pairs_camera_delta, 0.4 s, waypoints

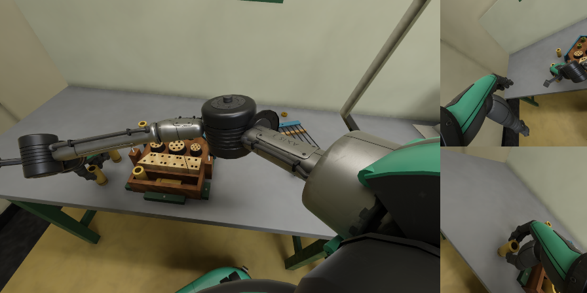R -363 72 510, -9 67 74, -24 -73 64, 23, tips 15 29 124, 24 67 125, 6 66 125, -10 43 56, -22 42 51. L -469 -7 126, -4 67 74, 31 71 -63, 96, tips 15 12 123, 21 -106 124, 4 -106 125, -13 -107 122, -28 -104 102. Base. Head -28 43. Camera 506, 4 -67 -74

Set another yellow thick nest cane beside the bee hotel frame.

R: position x=+0 y=+0 z=+0 grip=+5 thumb thumb_x=+0 thumb_y=-3 thumb_z=+0 index index_x=+0 index_y=+3 index_z=+0 middle middle_x=+0 middle_y=+2 middle_z=+0 ring ring_x=+0 ring_y=+0 ring_z=+0 little little_x=+0 little_y=+0 little_z=+0 | L: position x=+0 y=+0 z=+0 | base forward=+0 left=+0 turn_left=+0.0
